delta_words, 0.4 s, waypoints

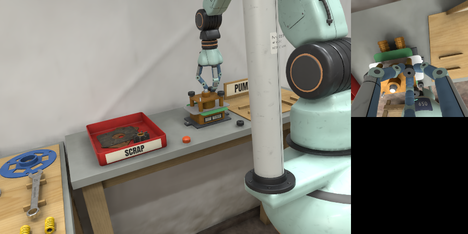R 114 299 1000, 0 100 -1, 96 -1 -29, 19, tips 0 -18 146, 15 8 146, -15 9 146. Base. Camera 408, -3 38 92, 100 9 0

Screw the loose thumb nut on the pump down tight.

R left 1 cw 38 close 15t500518491i477488486m521483485 B500500500
